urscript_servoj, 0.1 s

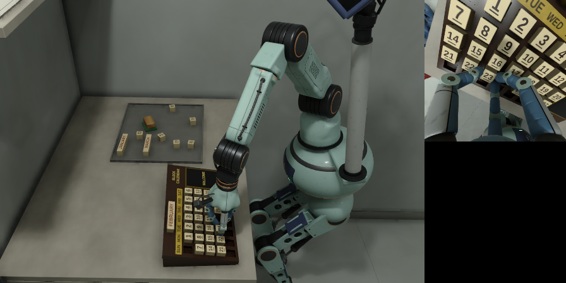R joints -48 29 100 -16 40 149, 342 384 51, 9 3 -100, 0 -100 -3, 18, tips 0 -33 149, 8 4 146, -8 4 147. Torso joints 198. Base. Camera 443 1186 960, -7 -80 -60, -100 7 2
servoj([-0.8359, 0.5018, 1.7474, -0.2840, 0.7003, 2.6084])
rq_move(223)
set_thumb([0.000, -0.033, 0.149])
set_index([0.008, 0.004, 0.146])
set_middle([-0.008, 0.004, 0.147])
set_torso([0.198])
set_base([0.000, 0.000, 0.0000])

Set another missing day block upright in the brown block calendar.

servoj([-0.8358, 0.5023, 1.7463, -0.2829, 0.7005, 2.6074])
rq_move(214)
set_thumb([0.000, -0.036, 0.148])
set_index([0.010, 0.005, 0.146])
set_middle([-0.010, 0.005, 0.147])
